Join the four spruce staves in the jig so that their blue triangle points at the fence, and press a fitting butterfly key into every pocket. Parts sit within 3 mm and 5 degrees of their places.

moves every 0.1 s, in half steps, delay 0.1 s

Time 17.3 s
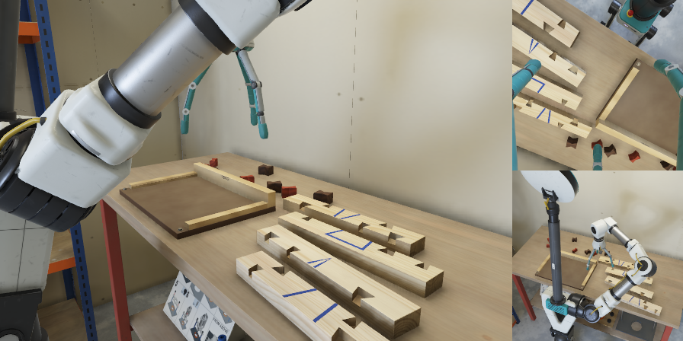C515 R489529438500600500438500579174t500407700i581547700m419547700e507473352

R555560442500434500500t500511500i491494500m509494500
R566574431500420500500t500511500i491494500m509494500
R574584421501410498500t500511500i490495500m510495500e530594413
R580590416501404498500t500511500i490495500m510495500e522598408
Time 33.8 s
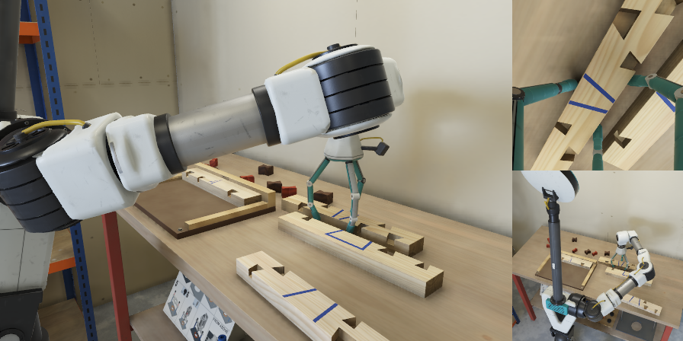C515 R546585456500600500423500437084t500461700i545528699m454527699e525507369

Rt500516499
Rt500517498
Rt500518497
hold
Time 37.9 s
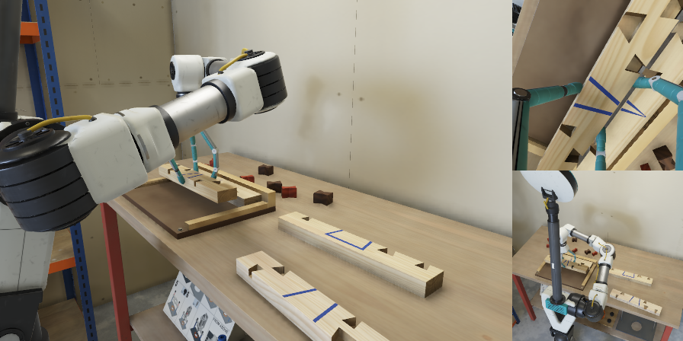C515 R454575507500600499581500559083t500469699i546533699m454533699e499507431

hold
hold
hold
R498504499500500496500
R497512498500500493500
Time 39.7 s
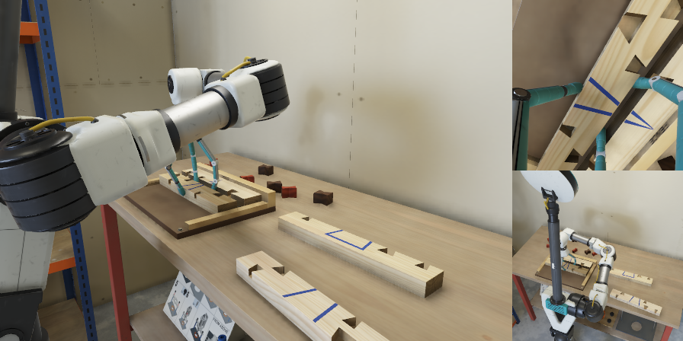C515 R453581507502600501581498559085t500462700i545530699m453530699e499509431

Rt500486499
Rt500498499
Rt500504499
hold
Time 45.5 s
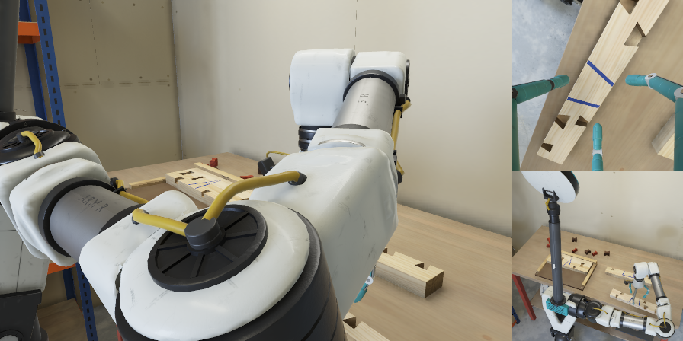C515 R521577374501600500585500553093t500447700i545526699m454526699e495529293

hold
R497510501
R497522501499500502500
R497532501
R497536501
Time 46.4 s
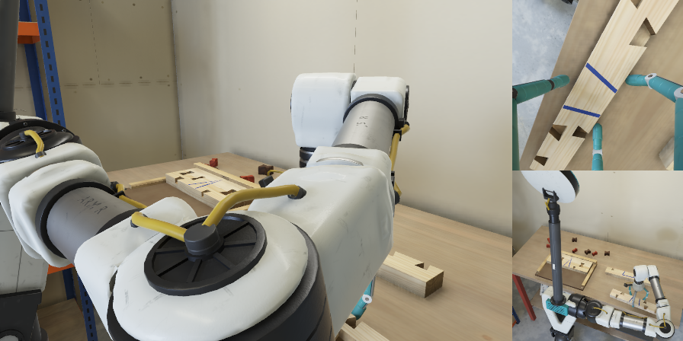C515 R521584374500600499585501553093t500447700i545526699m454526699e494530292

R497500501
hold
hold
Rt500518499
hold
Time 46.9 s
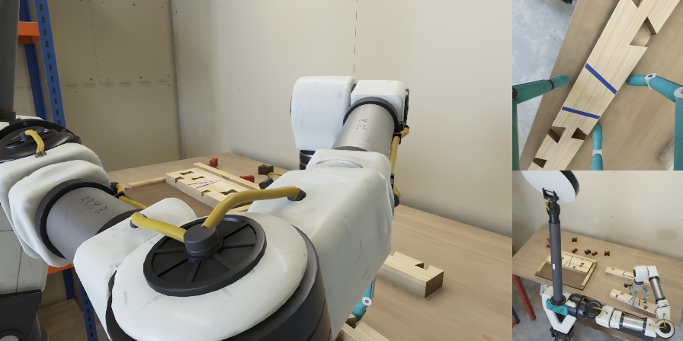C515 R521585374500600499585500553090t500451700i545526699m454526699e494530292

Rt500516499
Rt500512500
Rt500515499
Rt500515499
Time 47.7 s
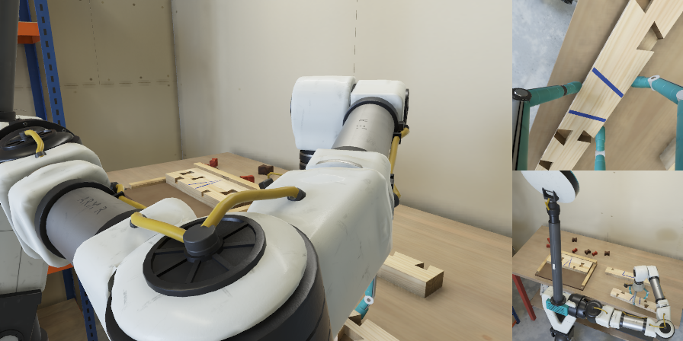C515 R521585374500600499585501553083t500468700i546532699m454532699e494530292

hold
hold
hold
R497474501
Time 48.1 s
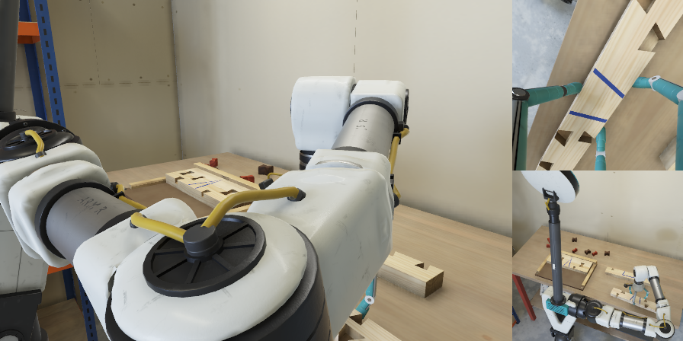C515 R521585374500600500585500553083t500469698i546533699m454533699e494530292

R496450502
R490418513
R479398530
R458406564500498500500e556464551
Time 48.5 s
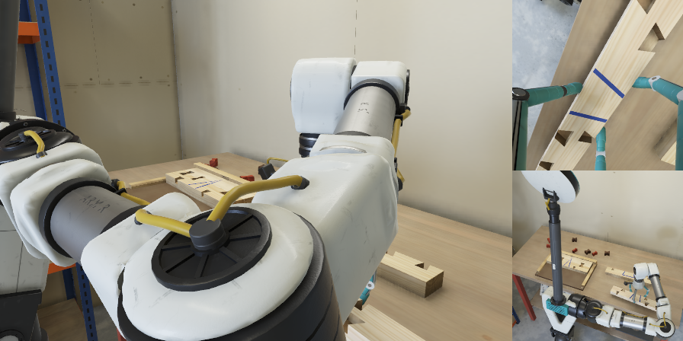C515 R520575375500600500585500553083t500469698i546533699m454533699e497529294

R437428598e571454575
R422456623e579448593
R414476635500498500500e579448608
R412490638500498500500e576450620
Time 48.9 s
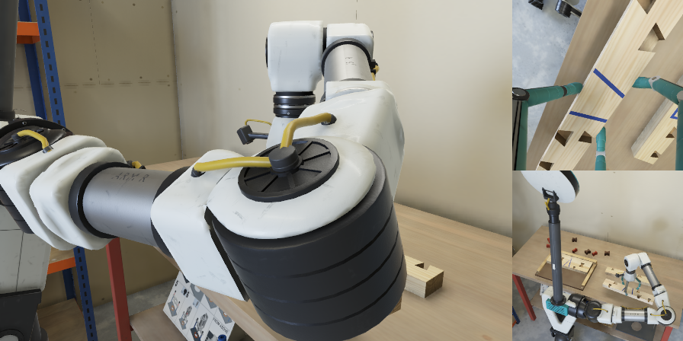C515 R509566393500600499584500554083t500469698i546533699m454533699e509520309

R410494637500498500500e571448633
R409496639500496500500
R409496639
R409496639e543456658
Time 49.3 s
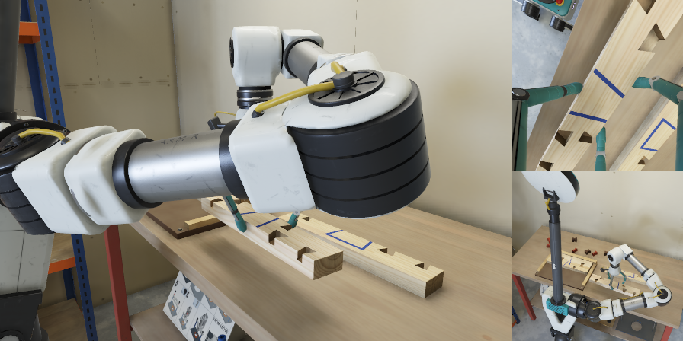C515 R496566415501600499584500555083t500469698i546533699m454533699e521512333

R409496639502498501500e531460663
R409496639e516458668
R411498640502498501500e505464667
R409498639e491466666
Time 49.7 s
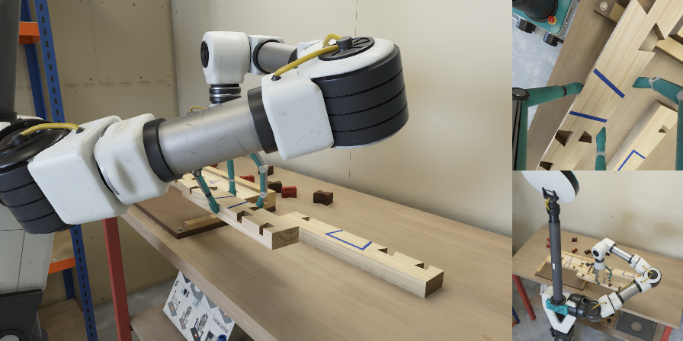C515 R481566437500600498583501556083t500469698i546533699m454533699e524504362

R410498637502496501500
R410496637
R409496639
R409496639501498498500e447482655
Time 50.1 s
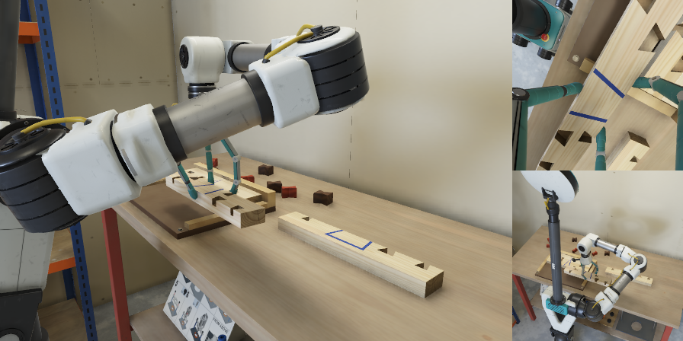C515 R467566459500600498582501557083t500469698i546533699m454533699e520500390

R409496639501498498500e437484647
R410496637e430490640
R411498636502498501500e424496631
R418506626e425504618
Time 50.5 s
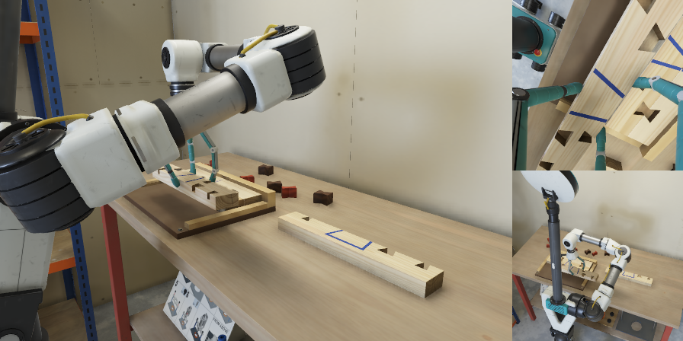C515 R453566481500600498582501558083t500469698i546533699m454533699e508497414

R428516613503498499500e431512601
R446532584503498499500e449520574
R464542555e466522552
R480542528
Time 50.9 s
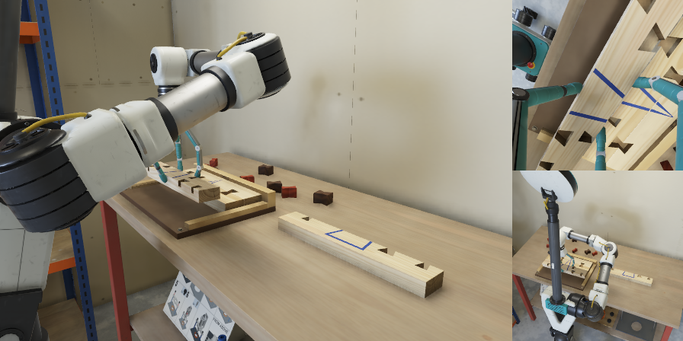C515 R444570497500600498581501559083t500469698i546533699m454533699e498499428

R488536512
hold
R497510501
hold
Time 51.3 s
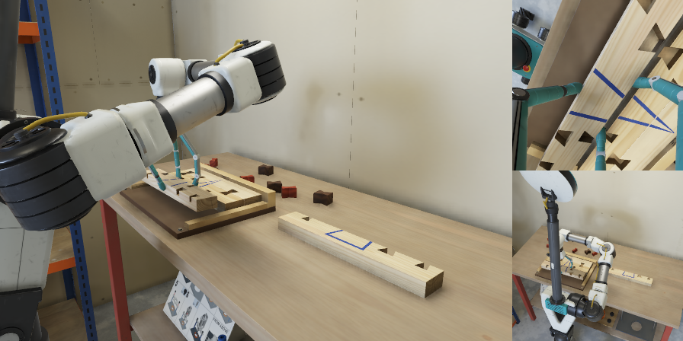C515 R442575498500600498581501559083t500469698i546533699m454533699e497501430

R498498499
hold
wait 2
R496502500500500496500
R494510501501500491500
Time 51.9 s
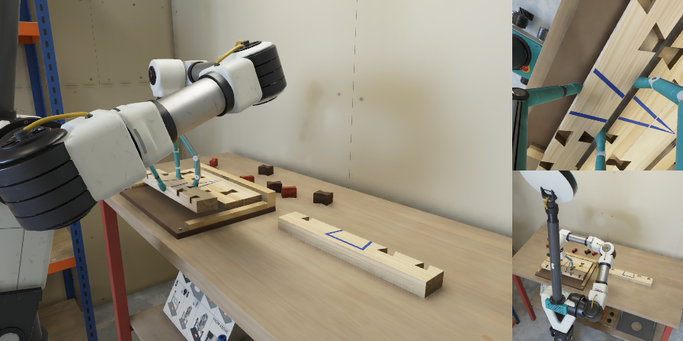C515 R443576498501600499581500559083t500469698i546533699m454533699e497502430

R491514504
R490514508498500492500
R491514506499500497500
R495514504502500501500
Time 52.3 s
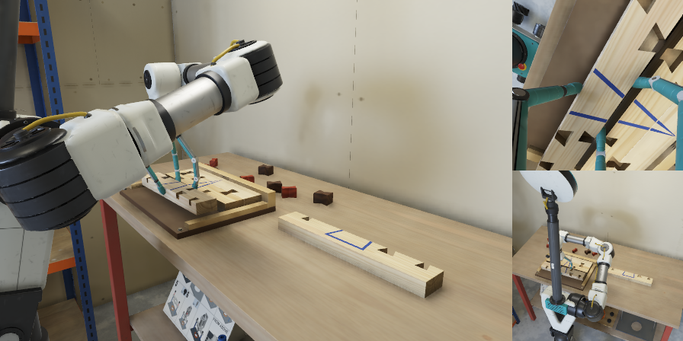C515 R442578499505600498581497559083t500469698i546533699m454533699e495501432

R498514499505500503500
R498514499507500504500
hold
R496504500
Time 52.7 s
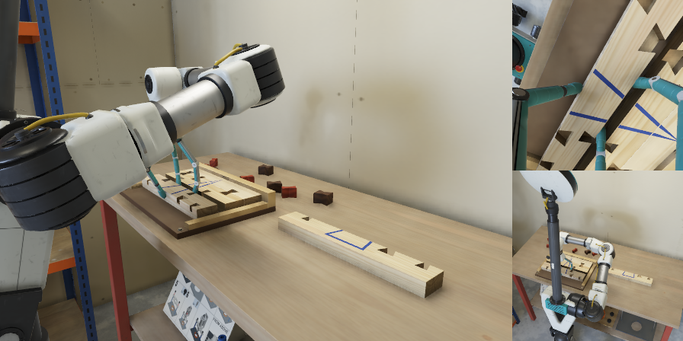C515 R442581499503600501581497559083t500469698i545533699m454533699e497503430

hold
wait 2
Rt500483501
Rt500481501
Rt500479501
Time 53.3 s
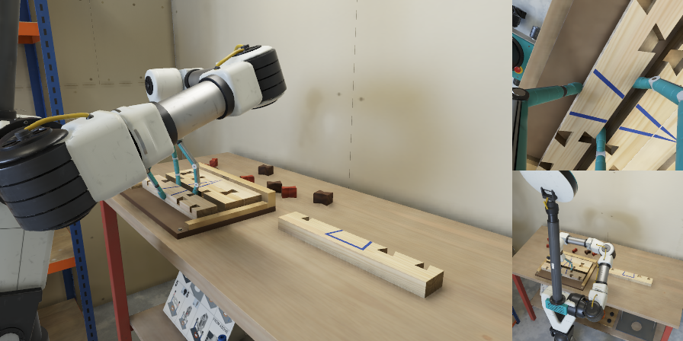C515 R442581499503600502581497559085t500462699i545530699m453530699e497503430

R497500501t500491500
R498498499t500502500
R498500499t500507500
Rt500507500
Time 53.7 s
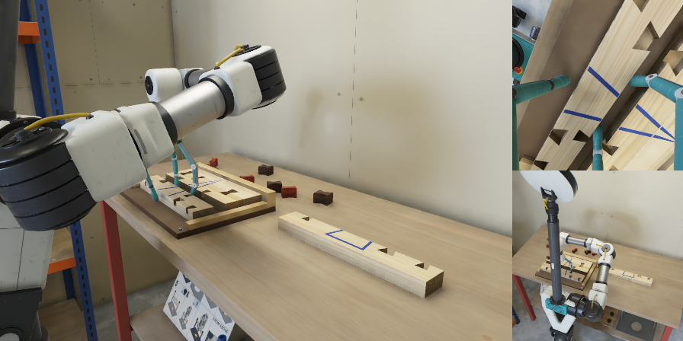C515 R442581499503600502581497559091t500450699i545527699m454527699e497503430

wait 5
R497500501
hold
hold
R494492499506498490500
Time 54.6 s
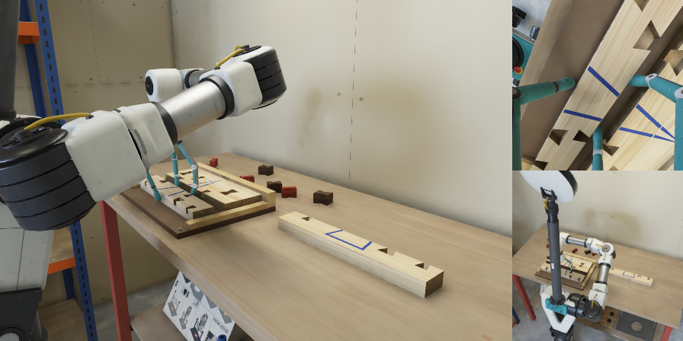C515 R442582499503600502581497559087t500455699i545527699m454527699e498503430

R493484496515498479500
R490478496521500470500
R494478499522500469500
R507484507516500477500
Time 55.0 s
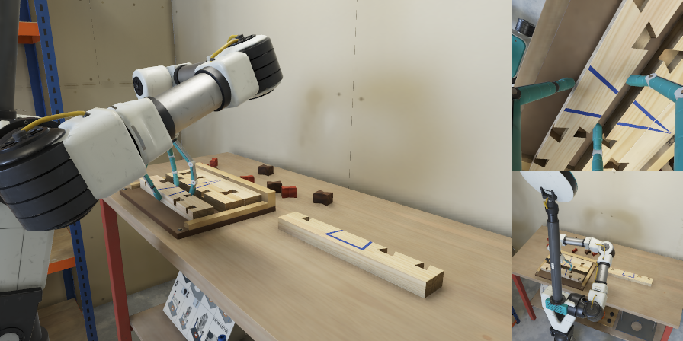C515 R442579499515598511579481558087t500455699i546527699m454526699e494497430

R523490516
R531496522t500499500
R530498523t500500499
R523498519
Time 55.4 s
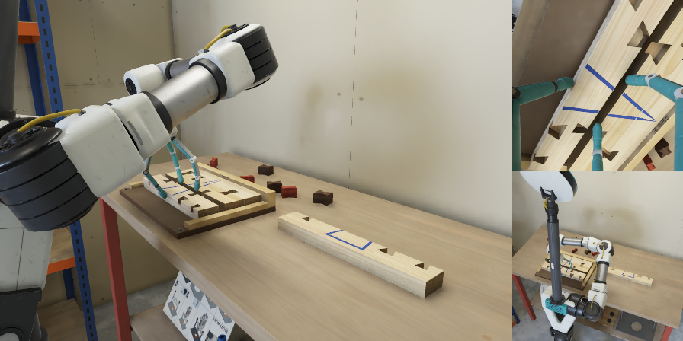C515 R446578502520597515578475557089t500453699i545526699m454526699e494495430

R513498513t500502499
R507498507t500503500
Rt500504500
Rt500505501
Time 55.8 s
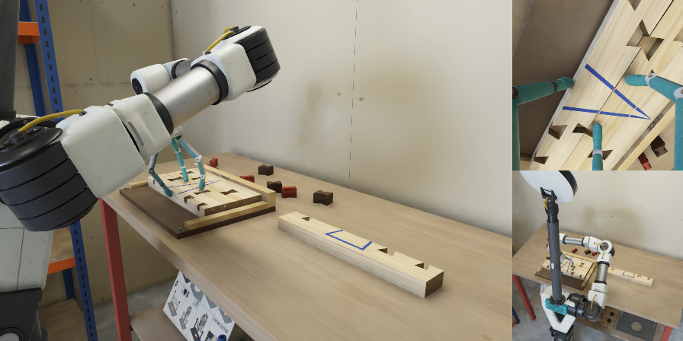C515 R448578504520597515578475557088t500454699i545526699m454526699e494495429

hold
Rt500504501
hold
R497498498t500491500
R491494495t500490499
R488482493497500501500t500490499
R487464494496500502500t500498500
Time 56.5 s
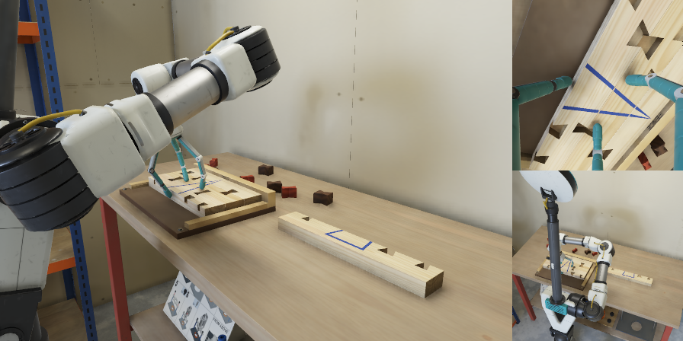C515 R448578503520597515578475557093t500446699i545526699m454526699e494495429

R504450486493500507500t500502500
R532446471491500515500
R568454448489500517500t500502500
R597470426492500514500e579508406
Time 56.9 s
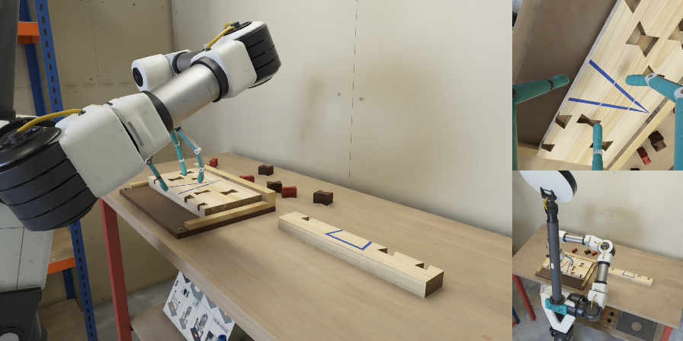C515 R450570500516598511579481558093t500447699i545526699m454526699e499494424

R614484411492498509500
R622494401494498506500
R623496400494498506500
R625498401495500504500
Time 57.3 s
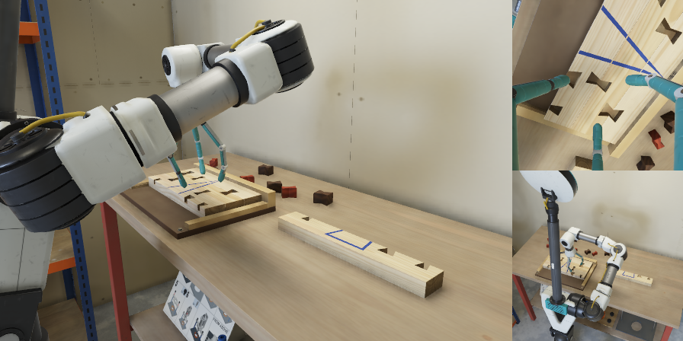C515 R468568487510599508580488559092t500448699i545526699m454526699e513497405

R625498401495500504500e558526369
R625498401495500504500e546522369
R625498401495500504500
R624498402495500504500
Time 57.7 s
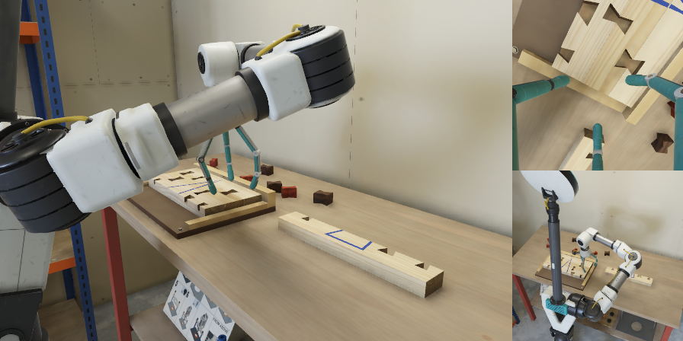C515 R488568471507600506580491560092t500448699i545526699m454526699e521500383

R624500402
R625500401495498504500
R625498401495498504500e509532383
R623498400e502528391
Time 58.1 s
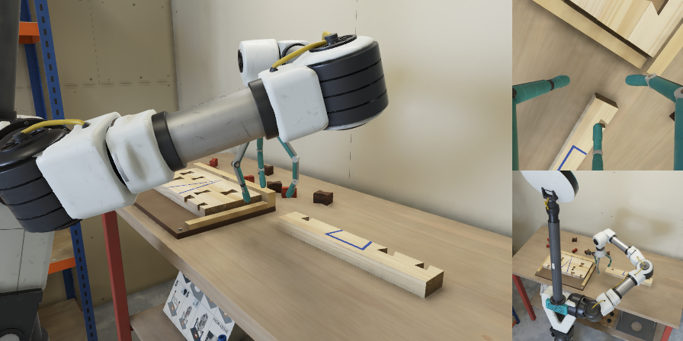C515 R509568455504600504579494560092t500448699i545526699m454526699e525506364

R625498401495500504500e497526402
R624498402e494524414
R619502406495500504500e492522425
R607508414
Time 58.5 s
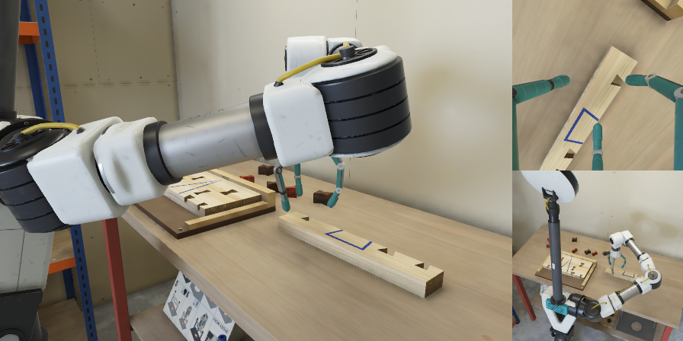C515 R529568439502600502579498561092t500448699i545526699m454526699e524510348

R587518427496498502500
R563530447
R539538468
R519538484
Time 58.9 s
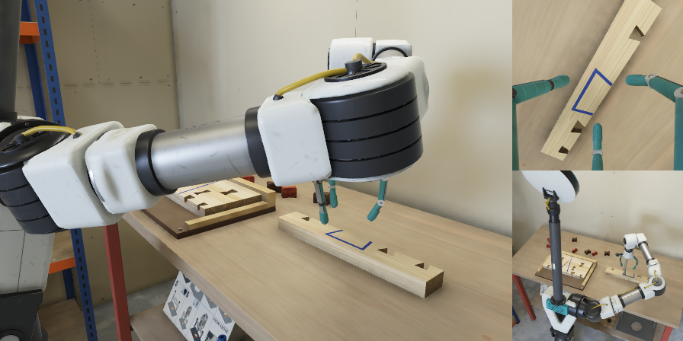C515 R543572428500600501579500561092t500448699i545526699m454526699e523513341

R506530494
hold
hold
hold
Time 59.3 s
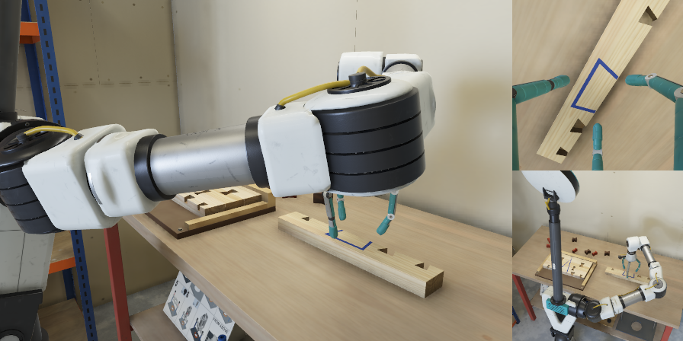C515 R545577426500600500579500562092t500448699i545526699m454526699e524515340

hold
R497510501498502499500
R496522502
R496534502
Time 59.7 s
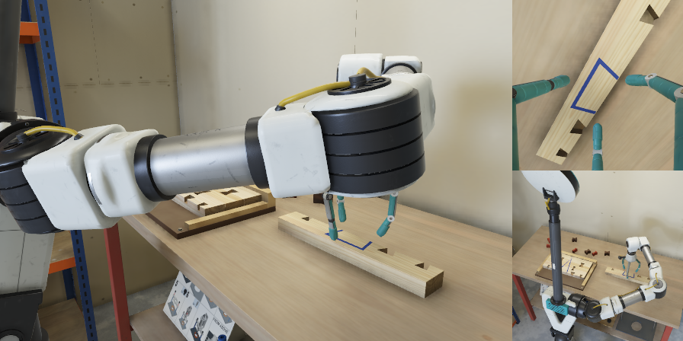C515 R545578426500600500579500561092t500448699i545526699m454526699e524515341

R496538502
R497532501
R498524499
hold
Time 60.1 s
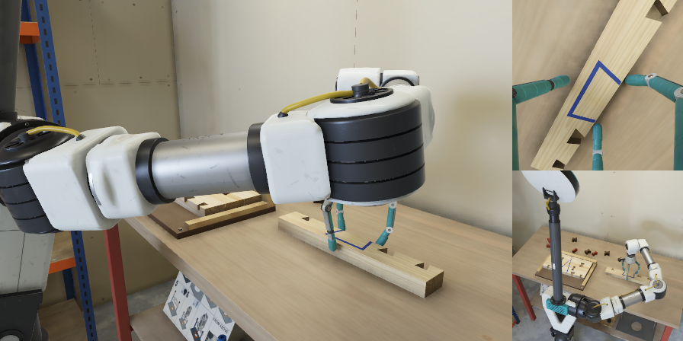C515 R545584426500600499579500561092t500448699i545526699m454526699e524518341

R497504501
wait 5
R497496501
hold
hold
Rt500517500
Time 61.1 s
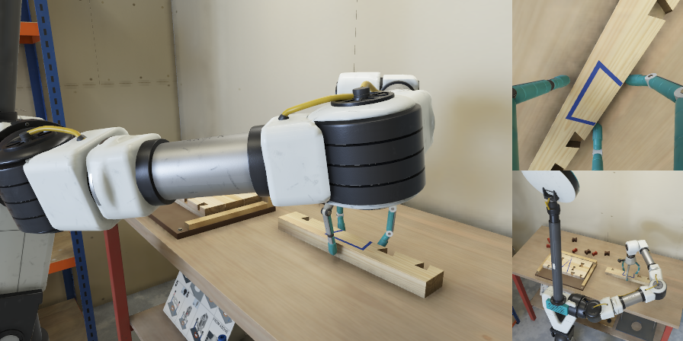C515 R545585426500600499579500561092t500448699i545526699m454526699e524518340

hold
Rt500516500
Rt500512499
Rt500516499
